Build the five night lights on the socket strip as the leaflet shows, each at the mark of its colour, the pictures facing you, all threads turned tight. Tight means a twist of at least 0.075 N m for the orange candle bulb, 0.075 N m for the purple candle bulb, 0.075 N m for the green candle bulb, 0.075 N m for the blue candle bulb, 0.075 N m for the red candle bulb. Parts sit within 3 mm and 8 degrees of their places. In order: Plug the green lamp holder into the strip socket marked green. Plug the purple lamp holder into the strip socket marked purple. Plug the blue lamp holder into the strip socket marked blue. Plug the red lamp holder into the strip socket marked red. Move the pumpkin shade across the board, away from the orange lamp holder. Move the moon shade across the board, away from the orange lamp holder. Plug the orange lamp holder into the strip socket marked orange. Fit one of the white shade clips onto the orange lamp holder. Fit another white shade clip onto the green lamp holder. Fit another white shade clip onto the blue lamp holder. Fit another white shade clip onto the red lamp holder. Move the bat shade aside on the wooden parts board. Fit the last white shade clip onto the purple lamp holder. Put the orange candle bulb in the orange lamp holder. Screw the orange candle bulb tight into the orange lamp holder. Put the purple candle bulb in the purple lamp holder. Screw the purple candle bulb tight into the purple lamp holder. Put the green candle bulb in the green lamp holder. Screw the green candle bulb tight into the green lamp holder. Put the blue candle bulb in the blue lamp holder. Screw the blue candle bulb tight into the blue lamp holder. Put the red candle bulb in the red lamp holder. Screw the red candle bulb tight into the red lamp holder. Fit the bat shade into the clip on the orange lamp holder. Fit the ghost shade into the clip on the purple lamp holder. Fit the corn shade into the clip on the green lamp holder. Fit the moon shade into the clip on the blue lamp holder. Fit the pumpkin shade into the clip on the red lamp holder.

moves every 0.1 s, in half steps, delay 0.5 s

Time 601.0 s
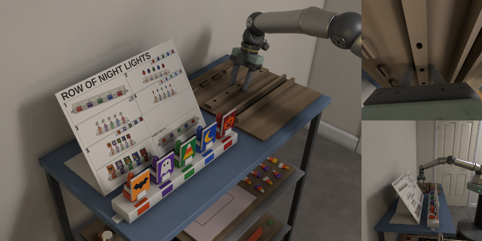C537 R552705571477594476572500431046e614623514

R522436481
R537426468500500500517
R551420459
R558418452500500500518
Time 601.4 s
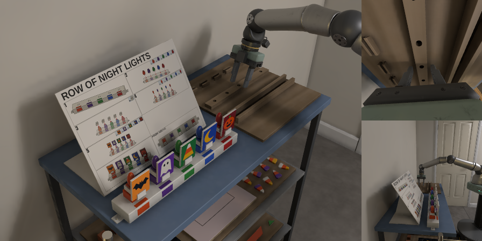C537 R552702571477594476572500431046e614621513

R561420448
R558424452499500498513
R552432456
R540448465499498498505
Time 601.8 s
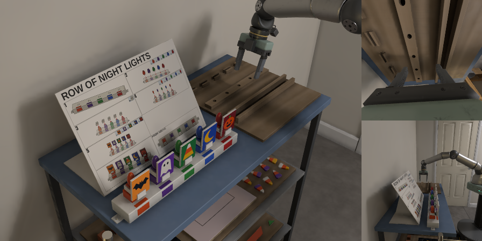C537 R558686565476594476572501431074e617608507

R527464477
R516480487
hold
hold
